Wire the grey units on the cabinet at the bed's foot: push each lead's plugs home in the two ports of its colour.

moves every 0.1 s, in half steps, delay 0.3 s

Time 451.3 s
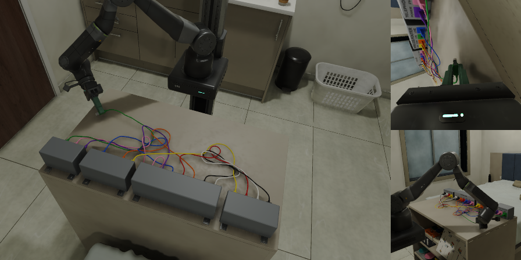C547 R414717466550558436464581546012e438605517

R514502471500456500500
R516500471500458500500
R516500471500458500500
R516500473500462500500
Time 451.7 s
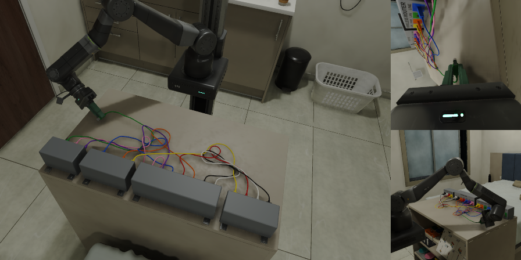C547 R416718460569558457451581531012e436614507

R514500479500466500500
R510500486498470499500
R507500491498476499500
R505500495500486500500
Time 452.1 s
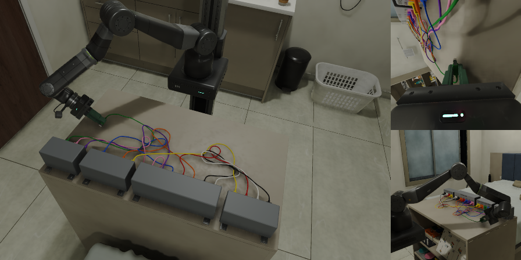C547 R419718453579558480444581515012e438623496

hold
hold
hold
hold
